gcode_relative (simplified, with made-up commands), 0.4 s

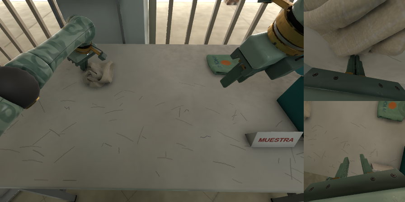R 462 -189 197, 32 12 -94, 37 -93 1, 34. L 750 312 16, 21 35 -91, -87 49 -1, 2. Base. Head 0 50. Camera 213 0 414, 64 0 -77, 0 -100 0

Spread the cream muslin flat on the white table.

T2 G91 G1 X-0.6 Y-0.1 Z10.9 A0.0 B0.0 C0.0 S0.0
